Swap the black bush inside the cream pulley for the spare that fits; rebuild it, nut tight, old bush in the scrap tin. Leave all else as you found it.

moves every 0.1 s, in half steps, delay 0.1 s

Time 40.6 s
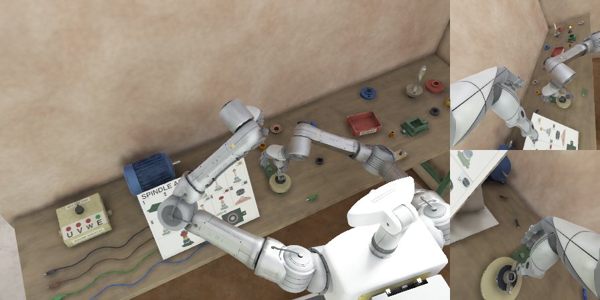C553 R532857497500600500426500567046t514520634i525582635m506583635r489544571e635832484 L512768469500600500465500406104t509510633i525388635m506387635r489387631e453777402

hold
R494500485
R488500477t500501500
R489500470
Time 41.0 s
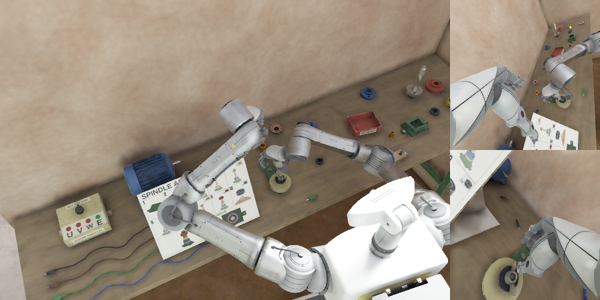C553 R531857495500600500426500567044t514522634i525582635m506583635r489544571e633832484 L512768469500600500465500406104t509510633i525388635m506387635r489387631e453777402

R497500467t500499500
R508502468e500512496
R518502471t499496500
R526502478
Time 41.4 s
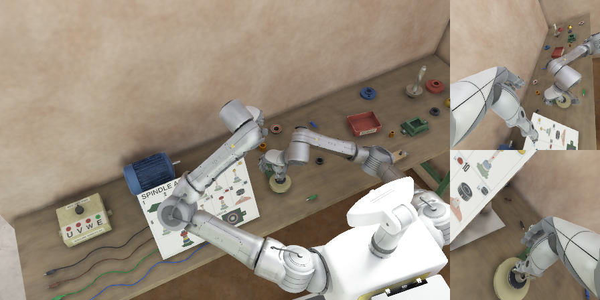C553 R532857489500600500426500567042t514524634i525582635m506583635r489544571e633833483 L512768469500600500465500406104t509510633i525388635m506387635r489387631e453777402

R531502487t499493500
R533502495t499492501
R532502504t498491501
R528500514t499493501
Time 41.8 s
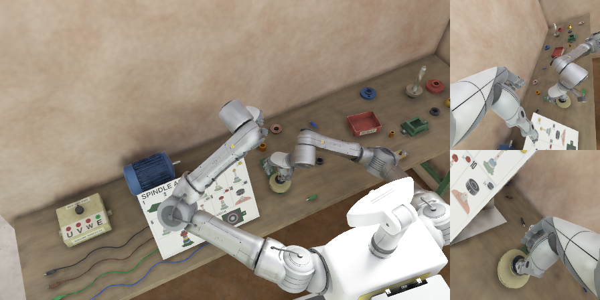C553 R537857488500600500426500568046t514520634i525582635m506583635r489544571e639834484 L512768468500600500465500406104t509510633i525388635m506387635r489387631e453777402

R522500521
R514500527
R506500530e504500500
R495500528t500501500
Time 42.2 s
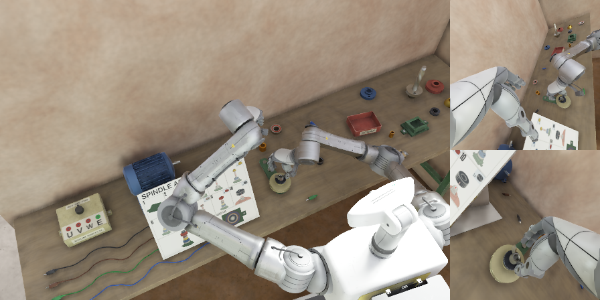C553 R540857493500600500426500568052t513514635i525582635m506583635r489544571e642834484 L512768469500600500465500406104t509510633i525388635m506387635r489387631e453777402

R486500523
R479500518t501504499
R476500510t501506499
R472500501t501507499
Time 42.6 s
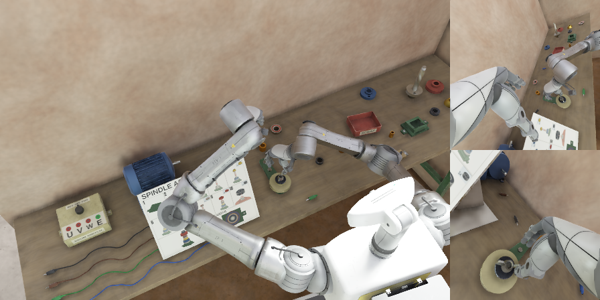C553 R536857497501600500426501568053t512513634i525582635m506583635r489544571e638832484 L512768469500600500465500406104t509510633i525388635m506387635r489387631e453777402

R473500492t501508500
R475498482t501508500
R481500476t501508500
R489500470
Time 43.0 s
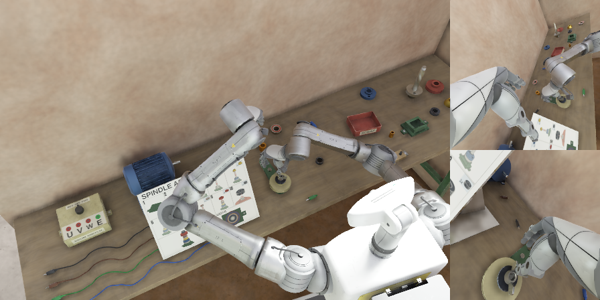C553 R531857495500600500426500567047t513519634i525582635m506583635r489544571e633831484 L512768469500600500465500406104t509510633i525388635m506387635r489387631e453777402

R497502467t501505499e491510493
R507502466e499512494
R516502471t500498500e507510497
R524500481t499495500
